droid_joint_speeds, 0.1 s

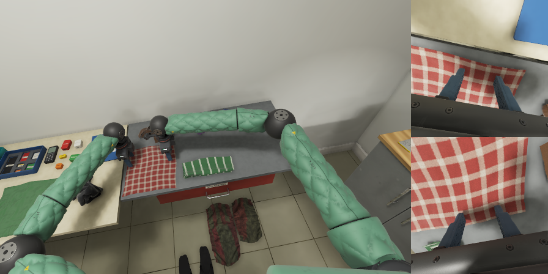R joints 96 5 -98 75 -83 85 -13, 831 205 789, -1 -1 -100, 99 -14 -1, 54. L joints 94 54 -95 89 -88 88 117, 860 404 789, 0 0 -100, 99 -14 0, 54. Torso joints 452. Base. Camera 145 148 1645, 64 -13 -75, -28 -96 -7

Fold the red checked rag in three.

[-0.02, 0.00, -0.01, 0.00, -0.01, -0.02, 0.00, 0.51, -0.01, 0.00, 0.00, 0.01, -0.01, -0.02, 0.01, 0.51, 0.001, 0.000, 0.000, 0.00]
